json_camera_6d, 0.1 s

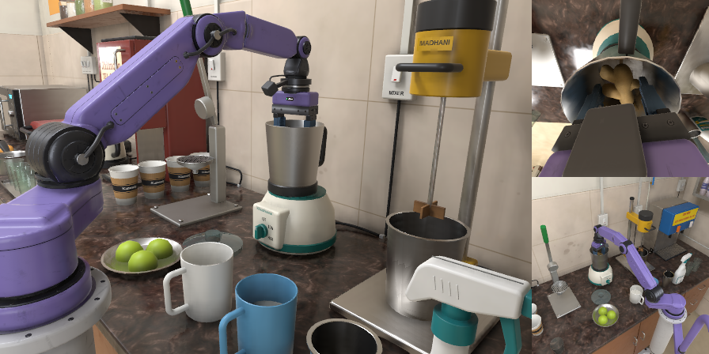R 65 -75 921, -2 96 27, 84 16 -51, 65. Camera 1236, 1 -96 -27
{"arm": {"position": [0.065, -0.075, 0.921], "rotation": [0.536, -0.216, 0.816, 0.844, 0.157, -0.513], "gripper": 0.065}}

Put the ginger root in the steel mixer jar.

{"arm": {"position": [0.065, -0.062, 0.925], "rotation": [0.537, -0.219, 0.815, 0.844, 0.157, -0.514], "gripper": 0.055}}
